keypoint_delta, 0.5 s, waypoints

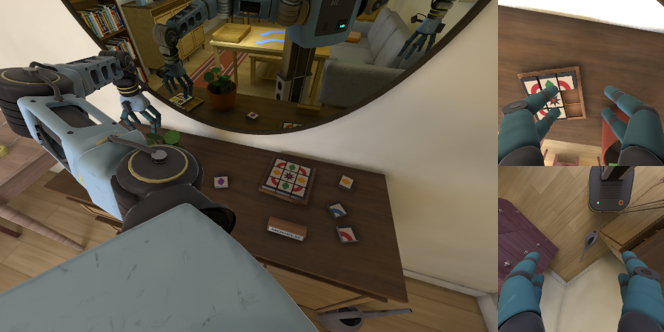R 427 357 -167, 0 100 0, -53 0 85, 112, tips 19 -66 131, 19 66 131, -19 66 131, -19 -66 131. L -384 458 579, -4 100 0, 99 4 -15, 64, tips 19 40 130, 19 -40 131, -19 -40 131, -19 40 131. Base. Head 58 50. Camera 588, 0 77 64, 100 0 0

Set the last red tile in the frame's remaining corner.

R500500500500500501500500501t500500500i500500500m500500500r500500500 L639447473493498456523504545t500500500i500500500m500500500r500500500 B500500500 E499500
